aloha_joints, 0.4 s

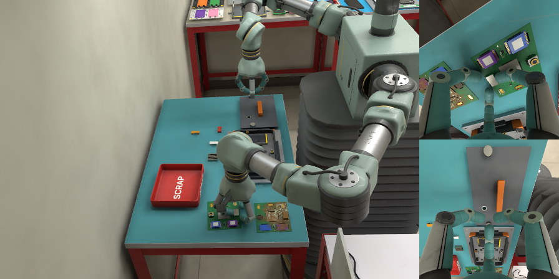R joints 108 34 -102 124 -108 96 88, 390 -121 95, 0 0 -100, -87 49 0, 17, tips 0 -16 133, 14 9 133, -14 9 132. L joints 87 65 -94 111 -125 101 20, 439 353 2, 1 0 -100, 100 7 1, 28, tips 0 20 132, 20 -11 133, -19 -11 132. Torso joints 255. Base. Camera 403 1055 825, 10 -78 -62, -99 -6 -9
[1.525, 1.130, -1.643, 1.944, -2.181, 1.762, 0.345, 0.19, 0.000, 0.020, 0.132, 0.020, -0.011, 0.133, -0.019, -0.011, 0.132, 1.890, 0.591, -1.780, 2.168, -1.877, 1.680, 1.537, 0.12, 0.000, -0.016, 0.133, 0.014, 0.009, 0.133, -0.014, 0.009, 0.132, 0.255, 0.000, 0.000, 0.000]

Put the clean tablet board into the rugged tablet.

[1.520, 1.128, -1.645, 1.939, -2.180, 1.759, 0.344, 0.14, 0.000, 0.023, 0.133, 0.013, -0.007, 0.132, -0.013, -0.008, 0.132, 1.890, 0.591, -1.780, 2.166, -1.876, 1.680, 1.535, 0.12, 0.000, -0.016, 0.133, 0.015, 0.008, 0.133, -0.015, 0.009, 0.132, 0.255, 0.000, 0.000, 0.000]
